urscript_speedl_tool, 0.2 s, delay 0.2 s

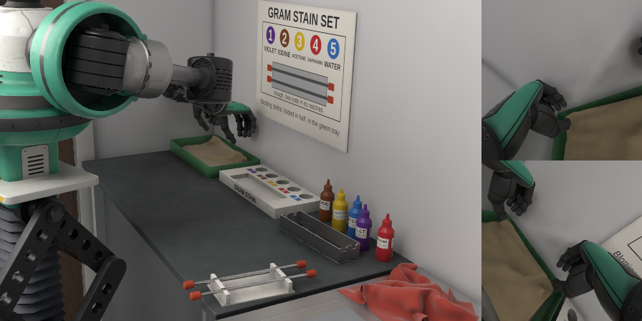R -3 476 1712, 25 95 21, 57 -32 75, 23, tips 15 28 124, 21 66 125, 4 66 125, -12 66 122, -28 68 109. L -85 484 1874, 29 95 14, -71 31 -63, 23, tips 15 -28 124, 21 -66 125, 4 -66 125, -13 -66 122, -27 -69 109. Base. Camera 1422, 0 31 95, 100 -1 0

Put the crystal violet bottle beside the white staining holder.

speedl(in_tool([-0.034, -0.061, -0.104, 0.00, 0.00, 0.00]), a=5) # right
rq_move(169) # right
set_thumb([0.000, -0.015, 0.000]) # right
set_index([0.000, 0.010, 0.000]) # right
set_middle([0.000, 0.011, 0.000]) # right
set_ring([0.000, 0.011, 0.000]) # right
set_little([0.000, 0.010, 0.000]) # right
speedl(in_tool([0.027, 0.062, -0.111, 0.00, 0.00, 0.00]), a=5) # left
rq_move(168) # left
set_thumb([0.005, 0.013, 0.000]) # left
set_index([0.000, -0.013, 0.000]) # left
set_middle([0.000, -0.014, 0.000]) # left
set_ring([0.000, -0.014, 0.000]) # left
set_little([0.000, -0.013, 0.000]) # left
set_base([0.000, 0.000, 0.00])
